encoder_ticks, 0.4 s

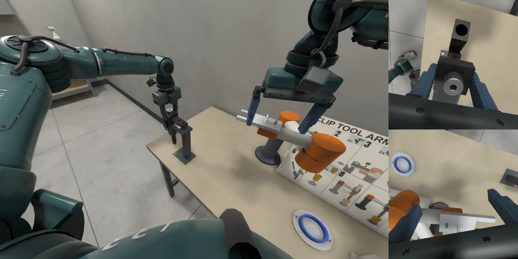R joints 118 33 -92 103 -64 97 -109, 403 -108 369, 0 0 -100, 0 100 0, 110. L joints 112 35 -122 73 113 -77 92, 563 254 227, 1 0 -100, 87 -49 1, 52. Torso joints 349. Base. Head 15 41. Camera 112 22 565, 73 19 -65, 25 -97 0
3392,2427,997,3221,1320,3155,807,110,3319,2442,660,2883,3333,1169,3091,52,349,0,0,2048,2215,2512

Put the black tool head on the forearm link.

3397,2470,1002,3265,1324,3160,811,110,3321,2423,665,2824,3345,1147,3063,42,350,0,0,2048,2215,2512
